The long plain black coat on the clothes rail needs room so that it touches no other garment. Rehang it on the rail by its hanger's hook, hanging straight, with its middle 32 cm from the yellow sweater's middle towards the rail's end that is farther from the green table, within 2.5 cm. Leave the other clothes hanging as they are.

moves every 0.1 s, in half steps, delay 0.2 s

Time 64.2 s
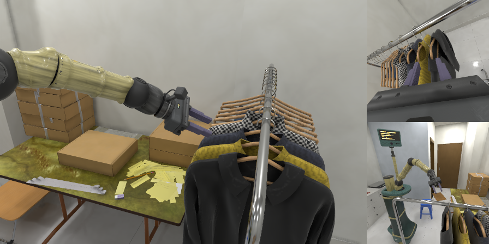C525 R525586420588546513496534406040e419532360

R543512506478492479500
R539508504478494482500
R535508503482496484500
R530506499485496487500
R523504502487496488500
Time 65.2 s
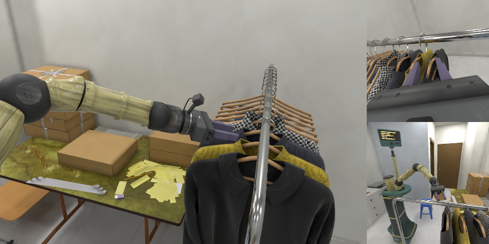C525 R542590422596525511511501401040e424548374

hold
hold
hold
R509504501
R519510504
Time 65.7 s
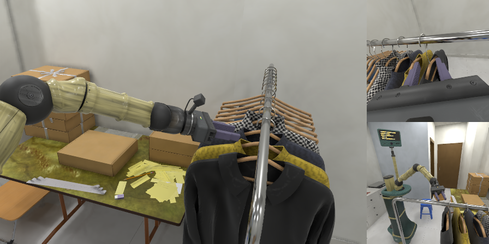C525 R543590422596525511511500401040e425549374

R540518506
R557524509
R565528512
R568526512
R565522512
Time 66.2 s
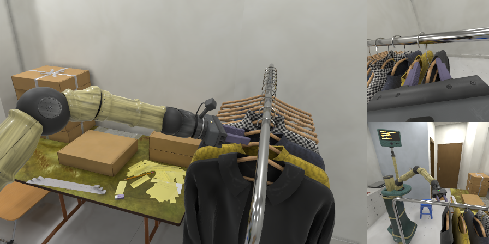C525 R553595424596525510511500401040e432555375

R559518510500498497500
R550514506
R538508505
R528504503
R517502500
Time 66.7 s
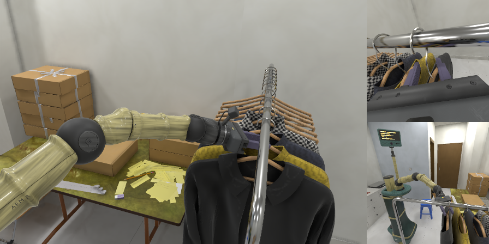C525 R568601426596524511511500401040e449570373

hold
hold
R500498500500500500460
R500500500
hold
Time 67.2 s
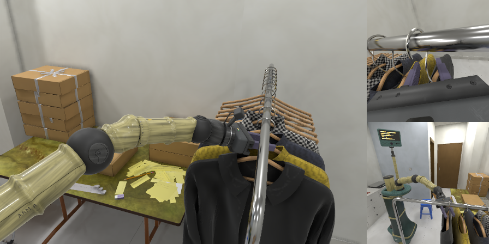C525 R571601427596524511511500401040e454576371

hold
hold
hold
R500498500
R500492500
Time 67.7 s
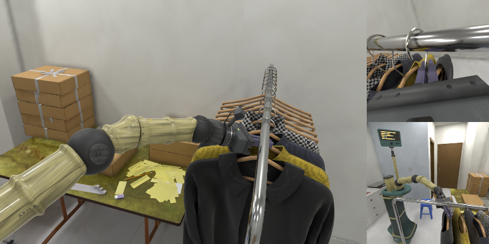C525 R571601427596524511511500401004e454576371

R500486500
R500478500
R498472499
R497470498
hold
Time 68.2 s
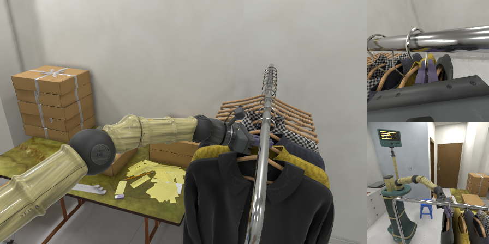C525 R572601427596525511511499401004e454576371

R495476497
hold
R495484497
hold
hold
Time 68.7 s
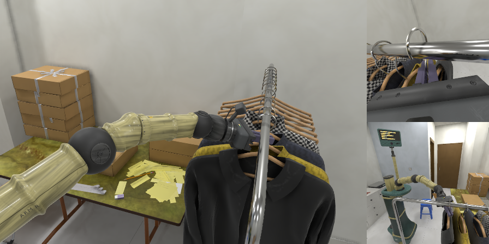C525 R572598427596525511511500401004e455575370

hold
hold
hold
R492486494
hold
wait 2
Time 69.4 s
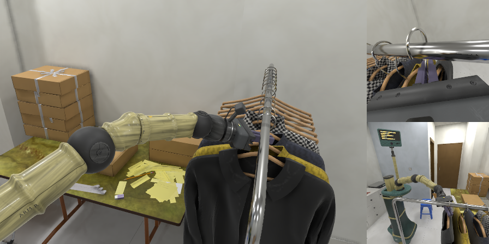C525 R571598427596524511511500401004e454574370

hold
R496490492
R494490488
R490490480
R487490473
